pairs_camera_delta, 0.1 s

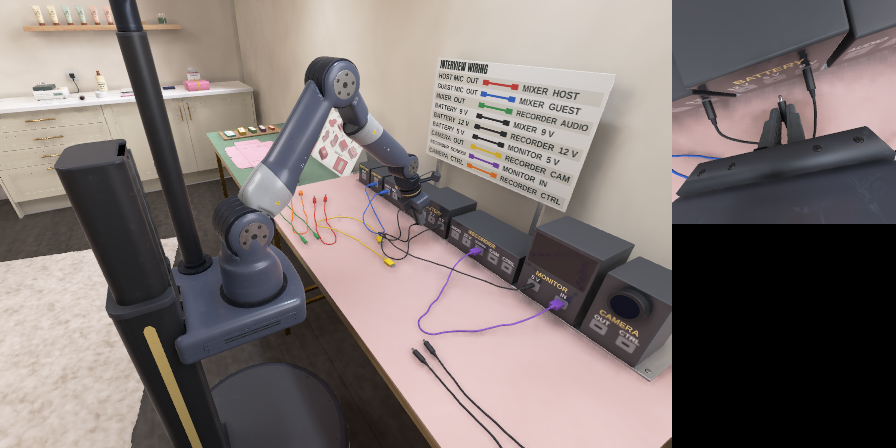R 273 -13 1100, 36 69 62, 45 45 -77, 11. Base. Camera 1429, -1 -86 -51

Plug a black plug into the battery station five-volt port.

position x=+4 y=-1 z=+1 rotation rx=+0.0 ry=+0.0 rz=+0.1 grip=-10
